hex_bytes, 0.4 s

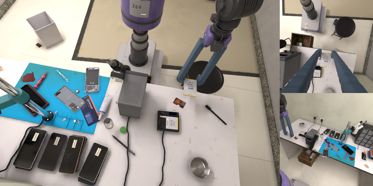R 290 688 423, 2 100 1, 99 -2 -15, 61. Camera 815, 5 90 44, 100 -5 0

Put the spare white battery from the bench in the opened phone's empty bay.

69649F51980182F79CB38
